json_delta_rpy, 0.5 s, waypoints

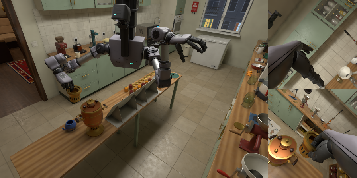R 450 -336 508, 2 5 -100, 38 92 6, 2, tips 15 38 123, 21 57 124, 5 54 124, -12 42 56, -28 40 51. L 512 433 867, 27 67 -69, -50 -51 -69, 96, tips 15 12 123, 26 -105 124, 5 -106 125, -16 -106 122, -40 -102 103. Base. Camera 1244 251 1117, -82 -12 -55, -17 99 4

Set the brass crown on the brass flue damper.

{"right": {"position": {"x": -85.0, "y": 60.8, "z": -46.7}, "rotation": {"roll": 0.6, "pitch": 0.0, "yaw": 16.3}, "grip": 0.00, "thumb": {"thumb_x": 2.4, "thumb_y": 18.9, "thumb_z": -7.9}, "index": {"index_x": -0.8, "index_y": -10.9, "index_z": -4.4}, "middle": {"middle_x": 0.0, "middle_y": -7.7, "middle_z": -4.2}, "ring": {"ring_x": 0.1, "ring_y": 0.0, "ring_z": -0.1}, "little": {"little_x": 0.2, "little_y": 0.1, "little_z": -0.1}}, "left": {"position": {"x": -0.1, "y": 0.1, "z": 0.0}}, "base": {"forward": 0.0, "left": 0.1, "turn_left": 0.0}}
